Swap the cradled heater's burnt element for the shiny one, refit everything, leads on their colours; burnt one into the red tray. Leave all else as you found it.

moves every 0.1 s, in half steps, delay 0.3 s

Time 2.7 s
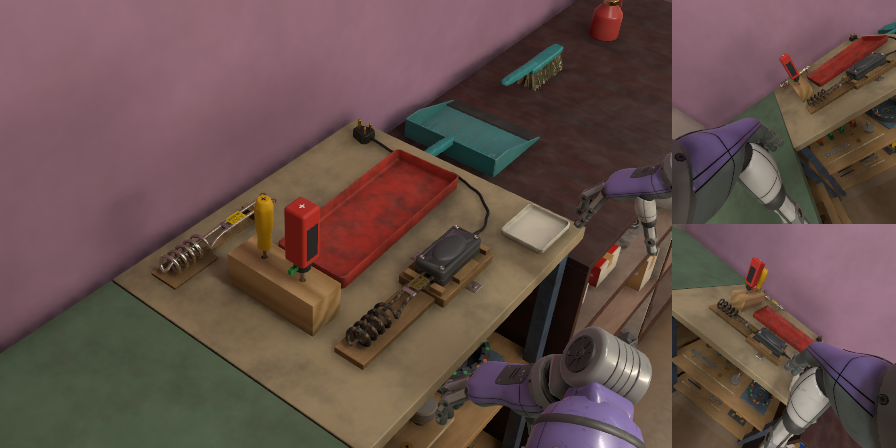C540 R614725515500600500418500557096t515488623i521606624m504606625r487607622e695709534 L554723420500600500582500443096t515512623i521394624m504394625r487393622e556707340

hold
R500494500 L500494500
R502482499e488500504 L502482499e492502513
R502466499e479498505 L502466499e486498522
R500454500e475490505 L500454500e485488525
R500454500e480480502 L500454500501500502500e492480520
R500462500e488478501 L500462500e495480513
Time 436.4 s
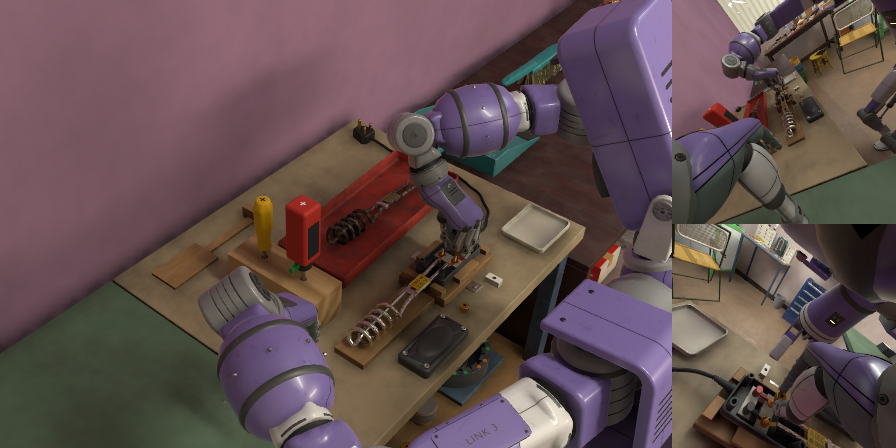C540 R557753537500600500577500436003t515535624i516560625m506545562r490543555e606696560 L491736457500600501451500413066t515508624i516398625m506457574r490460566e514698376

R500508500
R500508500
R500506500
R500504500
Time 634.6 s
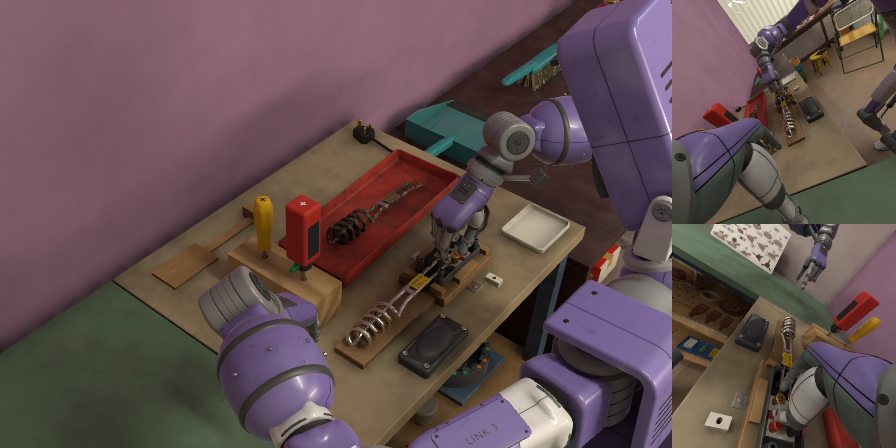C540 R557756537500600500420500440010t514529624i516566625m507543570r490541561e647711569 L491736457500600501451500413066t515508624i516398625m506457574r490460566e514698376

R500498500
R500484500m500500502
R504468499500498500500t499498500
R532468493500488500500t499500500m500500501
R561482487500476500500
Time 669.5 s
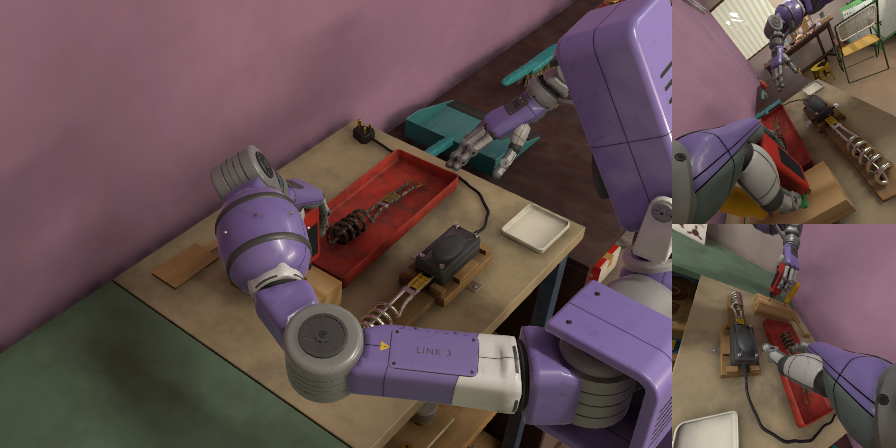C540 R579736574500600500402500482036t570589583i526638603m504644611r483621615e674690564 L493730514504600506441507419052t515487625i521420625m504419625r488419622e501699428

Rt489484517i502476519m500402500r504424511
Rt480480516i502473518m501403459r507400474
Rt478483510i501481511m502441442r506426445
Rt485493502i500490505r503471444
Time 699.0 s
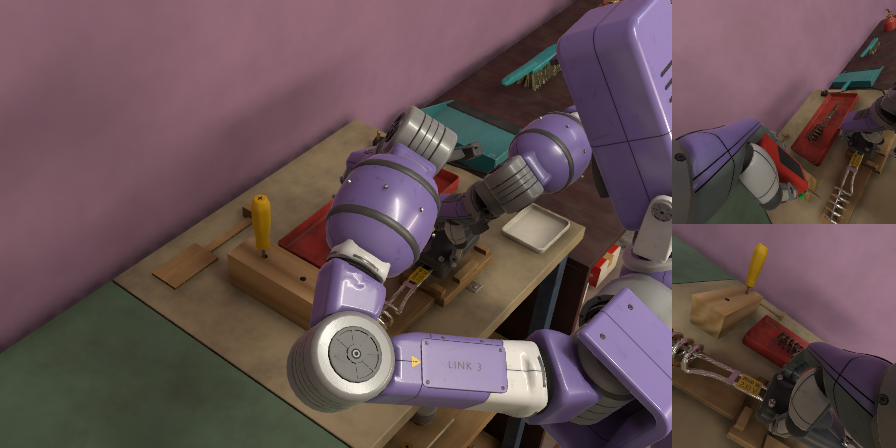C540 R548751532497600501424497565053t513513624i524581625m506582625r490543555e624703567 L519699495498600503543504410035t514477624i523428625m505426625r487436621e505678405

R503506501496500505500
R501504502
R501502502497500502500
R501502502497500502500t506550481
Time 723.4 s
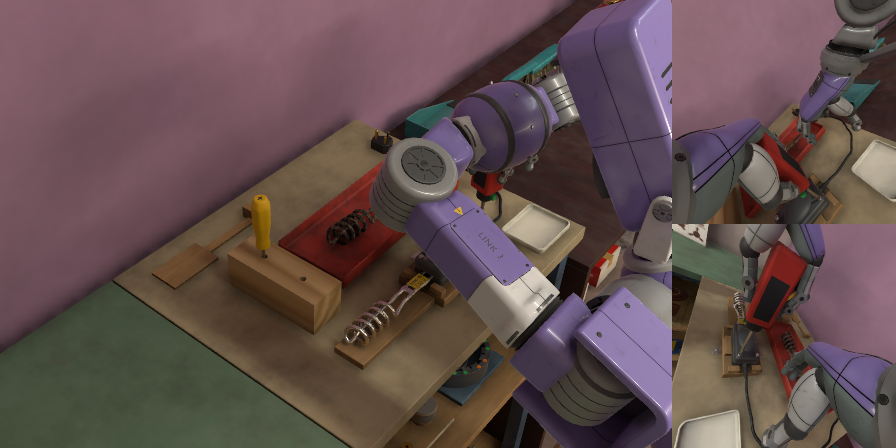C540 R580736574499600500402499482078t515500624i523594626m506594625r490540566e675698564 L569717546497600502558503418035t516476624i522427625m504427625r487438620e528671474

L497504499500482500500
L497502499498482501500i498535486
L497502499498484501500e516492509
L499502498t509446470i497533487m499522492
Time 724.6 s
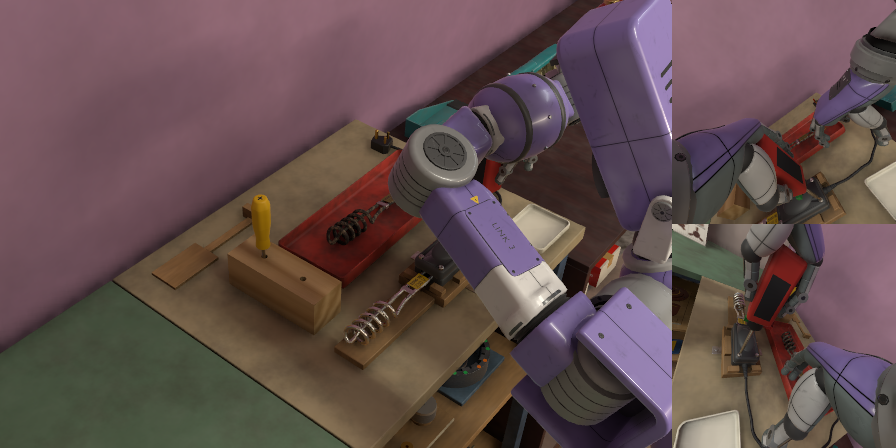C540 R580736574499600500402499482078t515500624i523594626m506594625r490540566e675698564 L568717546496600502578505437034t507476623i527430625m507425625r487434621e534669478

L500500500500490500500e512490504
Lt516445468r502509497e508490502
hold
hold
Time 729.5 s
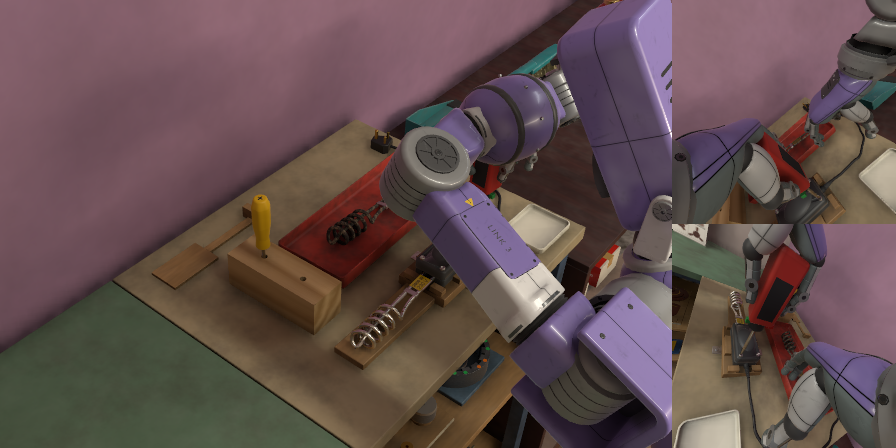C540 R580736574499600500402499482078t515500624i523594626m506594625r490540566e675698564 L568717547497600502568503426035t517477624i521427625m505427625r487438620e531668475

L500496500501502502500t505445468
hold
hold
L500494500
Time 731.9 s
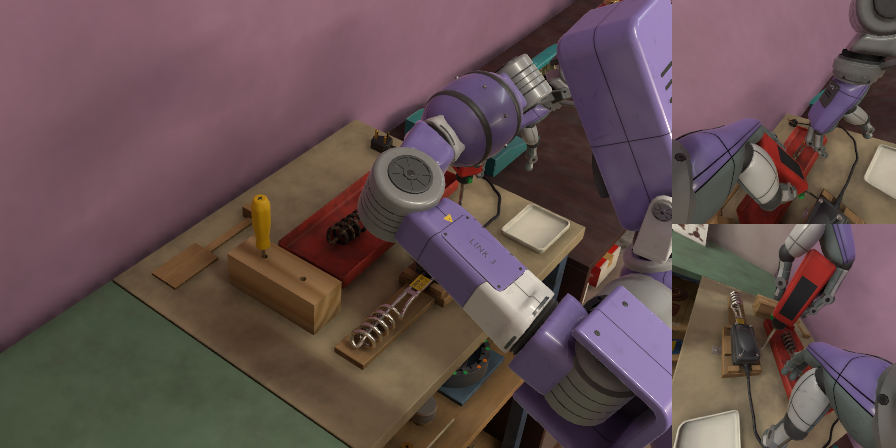C540 R580736574499600500402499482078t515500624i523594626m506594625r490540566e675698564 L560714553498600503543503410035t513477624i521427625m504426625r487436620e524672470

L502520499
L500518500t509445469r502499500
L500516500497500499500r502498501
L500514500
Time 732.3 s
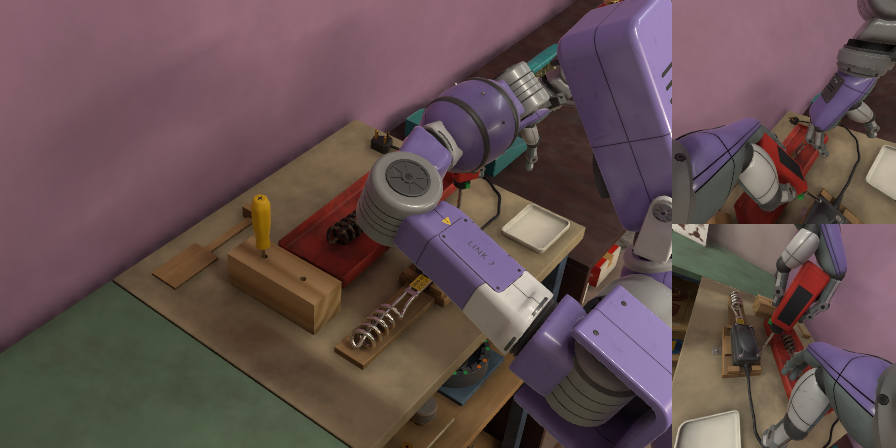C540 R580736574499600500402499482078t515500624i523594626m506594625r490540566e675698564 L560716553499600504545504411035t512477624i521428625m504426625r486436621e523674471

L500512500r502501500
Lr502499500
L500510500
hold
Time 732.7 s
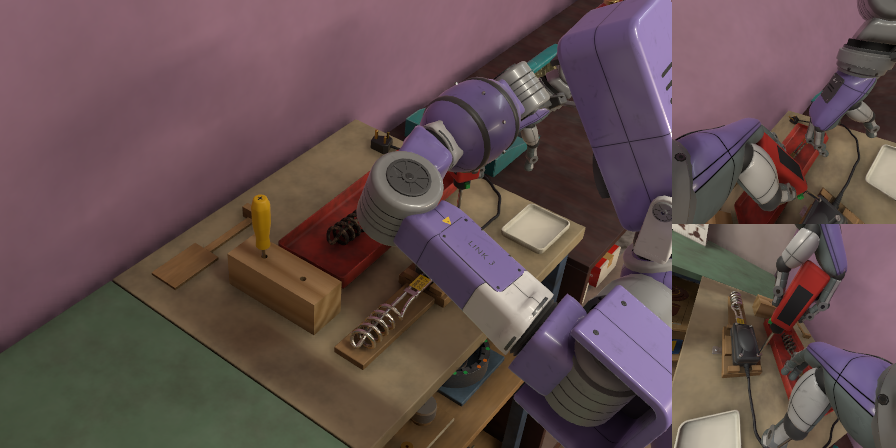C540 R580736574499600500402499482078t515500624i523594626m506594625r490540566e675698564 L560717553499600503545503411035t512477624i521428625m504426625r486436621e524674471

L500510500t510445469r502502500
L500512500
hold
Lr502498500
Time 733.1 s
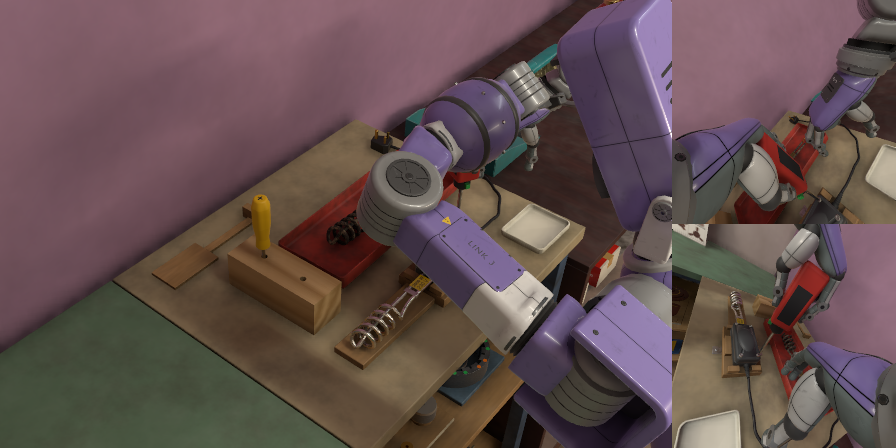C540 R580736574499600500402499482078t515500624i523594626m506594625r490540566e675698564 L560717553499600503545503411035t512477624i521428625m504426625r486436620e524674471

hold
hold
Lr502503499
hold
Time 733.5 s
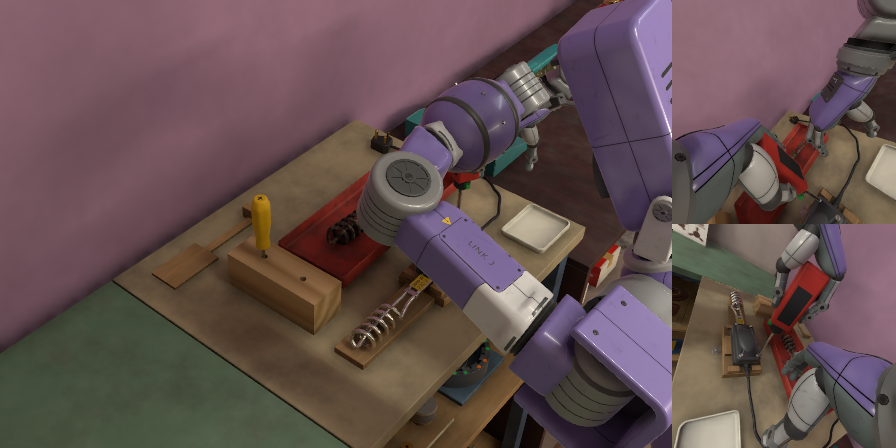C540 R580736574499600500402499482078t515500624i523594626m506594625r490540566e675698564 L560717553499600503545503411035t512477624i521428625m504426625r487436620e524674471

hold
L500512500
hold
hold
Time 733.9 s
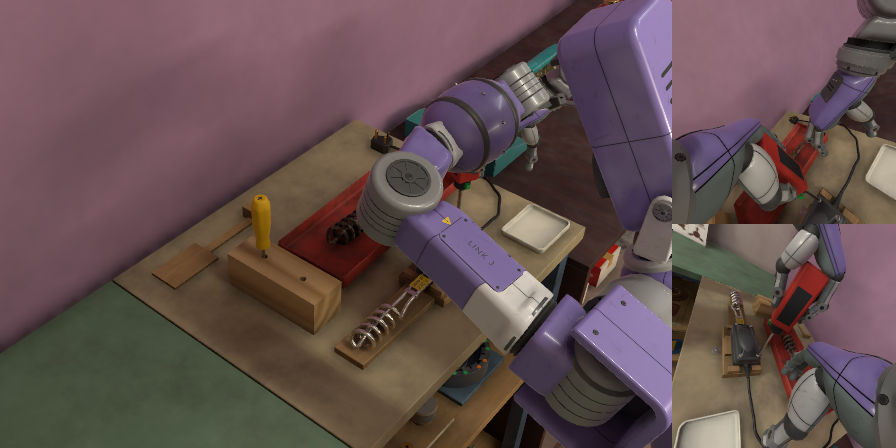C540 R580736574499600500402499482078t515500624i523594626m506594625r490540566e675698564 L560717553499600503545503411035t512477624i521428625m504426625r486436620e524675471

hold
hold
hold
hold
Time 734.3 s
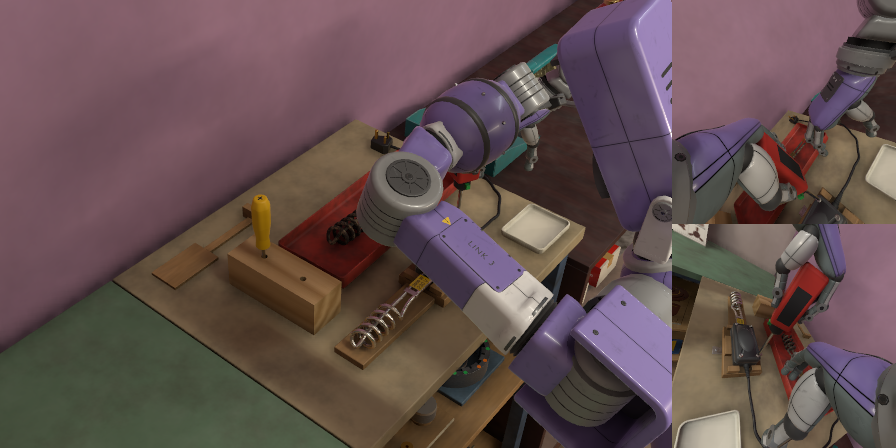C540 R580736574499600500402499482078t515500624i523594626m506594625r490540566e675698564 L560717553499600503545503411035t513477624i521428625m504426625r487436620e524675471

L500512500t510445468r502502500
hold
hold
Lt510445468r502498501
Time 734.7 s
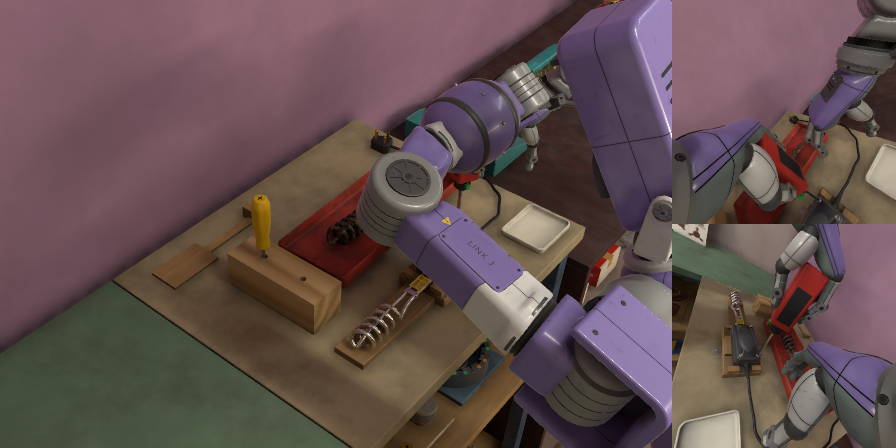C540 R580736574499600500402499482078t515500624i523594626m506594625r490540566e675698564 L560717553499600503545503411035t513477624i521428625m504426625r487436620e524675471

hold
Lr502496501
L500510500
hold
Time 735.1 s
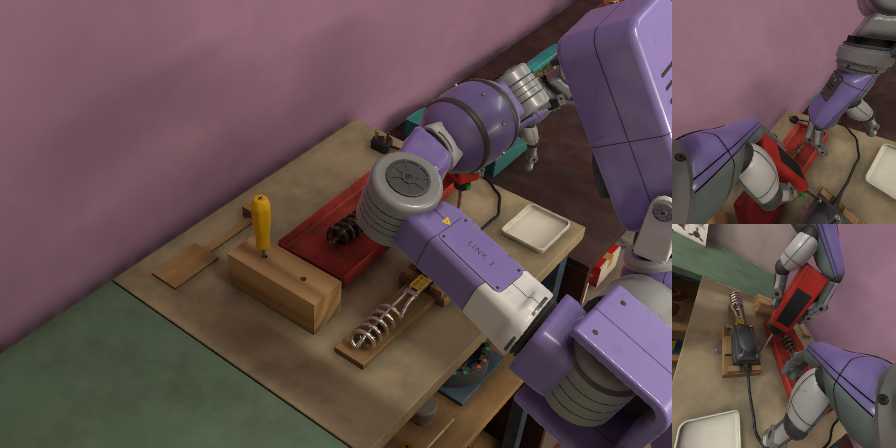C540 R580736574499600500402499482078t515500624i523594626m506594625r490540566e675698564 L560717553498600503546503411035t514477624i521428625m504426625r487437620e524675471

L500512500
hold
hold
L501510502t502445468r501492502
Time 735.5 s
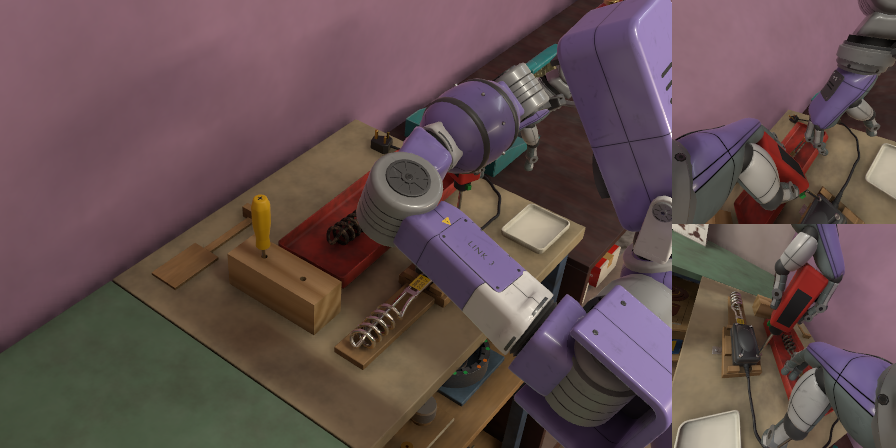C540 R580736574499600500402499482078t515500624i523594626m506594625r490540566e675698564 L560717553499600502546503411035t517477624i521427625m504427625r487439620e524675471

hold
Lt497445467i500537484m501517493r500487503
L501512504
Lt494445467r500487504
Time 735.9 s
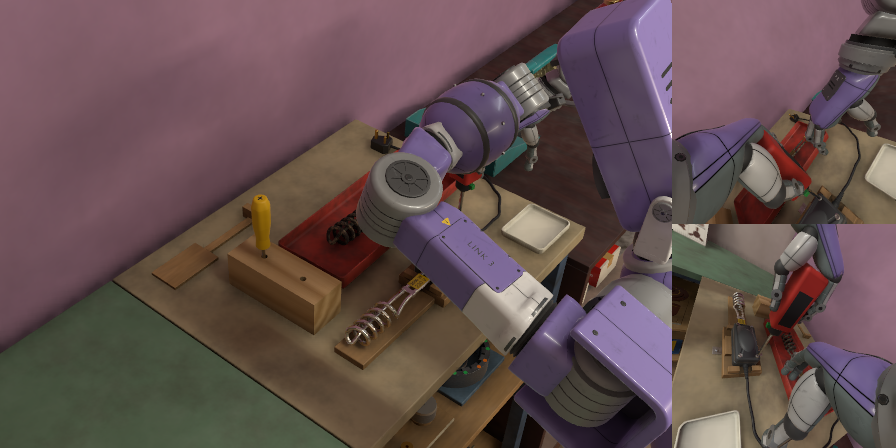C540 R580736574499600500402499482078t515500624i523594626m506594625r490540566e675698564 L560717553499600502547502412033t524477624i520427625m504430624r488443619e523675471

hold
Lt493445468i499537485m501516494
L501510502
hold
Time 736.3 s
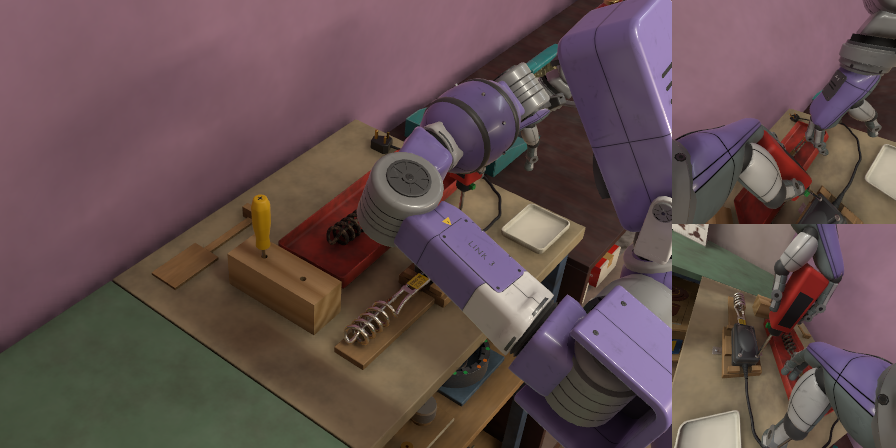C540 R580736574499600500402499482078t515500624i523594626m506594625r490540566e675698564 L560717553499600502548502412033t524477624i521427625m504430624r488442619e524675471

hold
L499508503501496502500
L499504503501488502500
L498504504501486502500
L497504502501484502500
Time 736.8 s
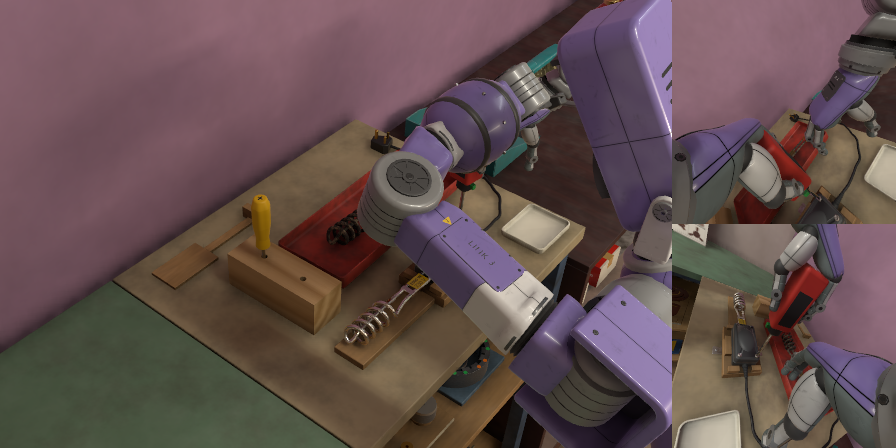C540 R580736574499600500402499482078t515500624i523594626m506594625r490540566e675698564 L560717553500600502548502412033t523477624i519427625m504430624r487442619e524675471

L497504502501482502500t496445468i500537485m501518493r502492502
L497504502501482502500
L498504501501482502500
L498504501501482502500i496535486m501520492r501500501
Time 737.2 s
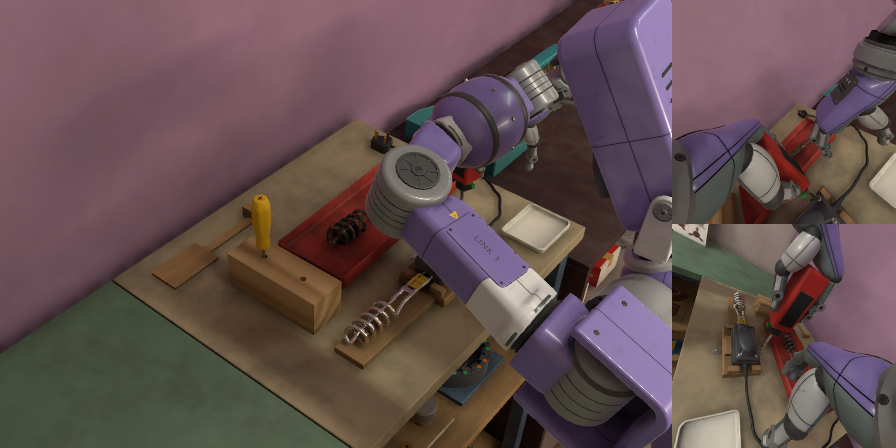C540 R580736574499600500402499482078t515500624i523594626m506594625r490540566e675698564 L560717553499600502560502420034t518477624i520427625m504428625r487438620e526674474

L498504501501482502500t501446469i496534487r501505499
L497504499500482500500
L497504499502484499500t503446469i495532487r501502500
L497502499501486502500i499535486r502503499
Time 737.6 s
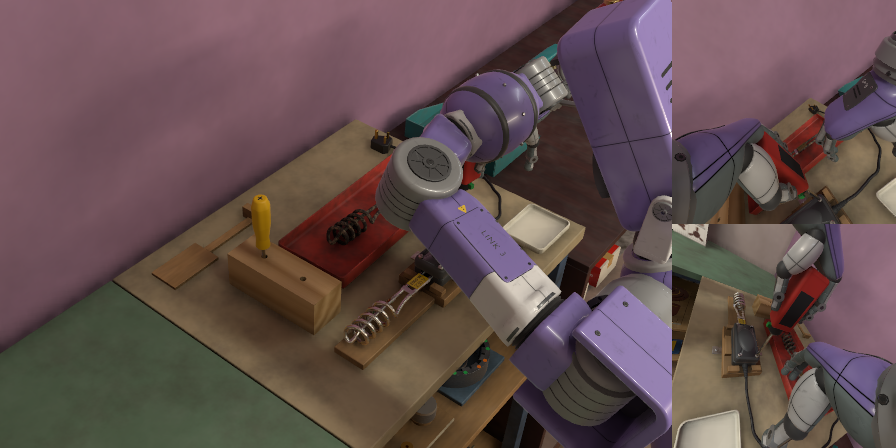C540 R580736574499600500402499482078t515500624i523594626m506594625r490540566e675698564 L560717553498600501572502431035t513477624i526428625m505426625r487435621e530673476

L499502498499490503500t507446470i499534486r503505499
Lt509446470i496532487r502507498e504492499
L499502498500502500500r502510497
hold
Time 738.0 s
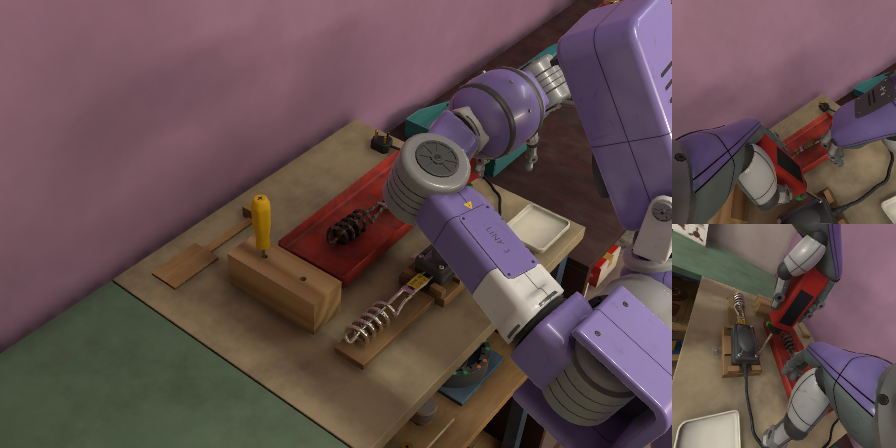C540 R580736574499600500402499482078t515500624i523594626m506594625r490540566e675698564 L560717553498600502580503441034t507476623i524429625m506425625r487433622e533673479

Lt511446470i501534486m499522492r503508498
L498502501498500501500
L498502501498498501500t512446470
L501502502
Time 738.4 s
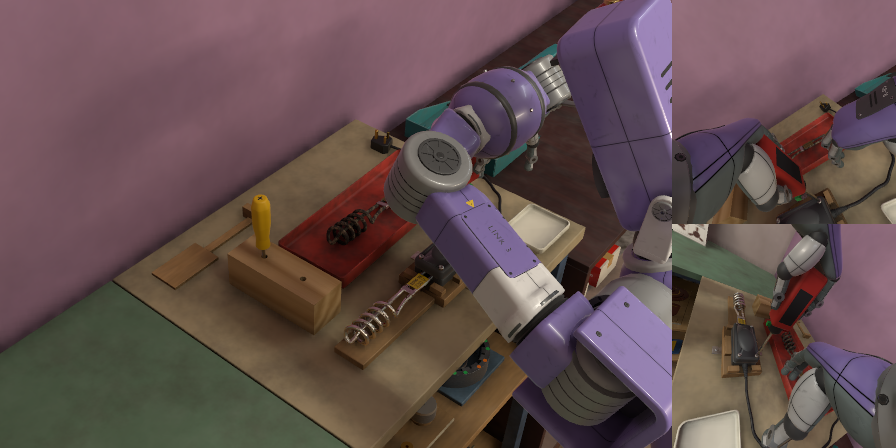C540 R580736574499600500402499482078t515500624i523594626m506594625r490540566e675698564 L560717553498600503581503441035t506477623i519429625m505425625r486433621e533672478

L501502502498498501500t513446470i499533487
hold
Lt514446469i498532487r502509497
Lt514445469i494530488
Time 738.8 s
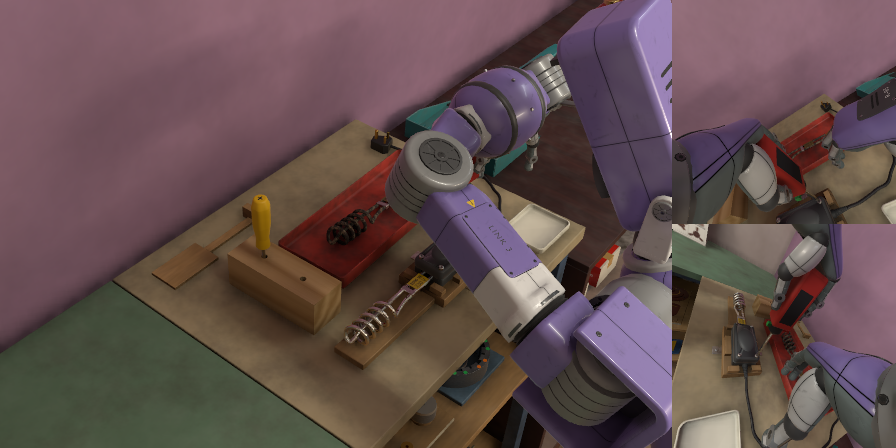C540 R580736574499600500402499482078t515500624i523594626m506594625r490540566e675698564 L560717554498600502581503442035t506477623i521429625m505425625r486433621e533672479

hold
Li501534486r502505499
L500500500500496500500
Lt512445469r502502499
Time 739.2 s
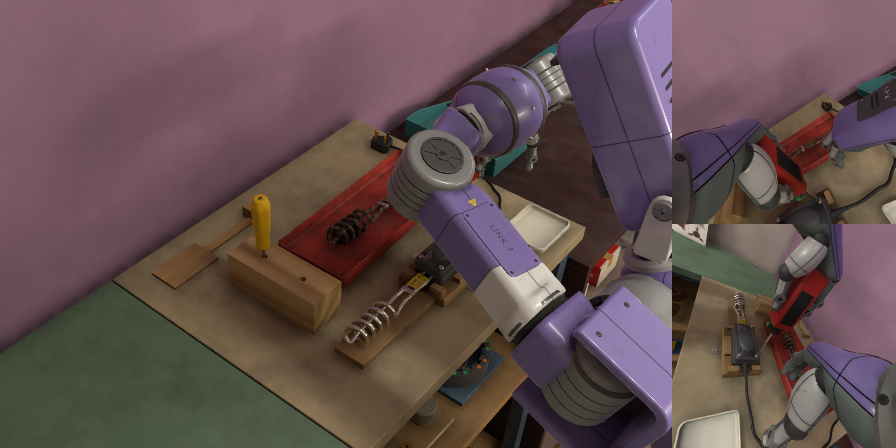C540 R580736574499600500402499482078t515500624i523594626m506594625r490540566e675698564 L560717554498600502582503442035t509477623i519428625m504426625r486435621e534672479

L501498502500502500500
L500498500500508500500
L500496500500500500500t513445468i498533486r502507498
L500496500500492500500
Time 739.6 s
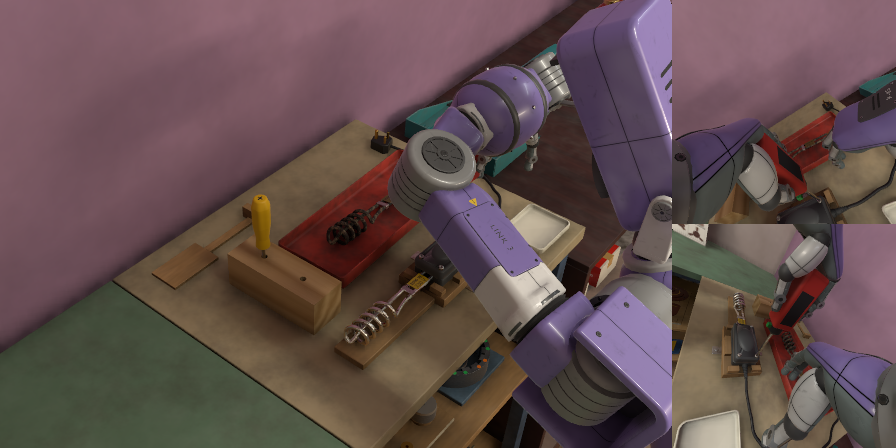C540 R580736574500600500402499482078t515500624i523594626m506594625r490540566e675698564 L560717554498600501582503444035t510477624i522429625m504426625r487435621e534672479

L501494502501498502500
L500494500501506502500i502536485r502498501
Lr502496501
L500492500500496500500
